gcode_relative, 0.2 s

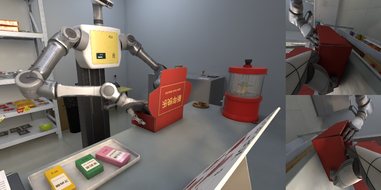R 624 -136 834, 66 1 -75, -2 100 0, 10, tips 21 59 125, 33 86 138, 10 84 141, -12 81 133. L 622 135 830, 73 -1 -68, -1 100 -2, 6, tips 19 -53 128, 27 -74 137, 7 -75 135, -13 -75 134. Base. Camera 1114 -641 1165, -68 69 -25, 71 70 0

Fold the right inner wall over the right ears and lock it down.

T1 G91 G1 X0.0 Y0.0 Z0.0 A0.0 B0.0 C0.0 S0.3
T1 M100 (index) -4.8 1.8 -0.5
T1 M100 (middle) 1.1 17.4 1.0
T1 M100 (ring) -0.3 18.6 1.3
T2 G91 G1 X0.0 Y0.0 Z0.0 A0.0 B0.0 C0.0 S0.0
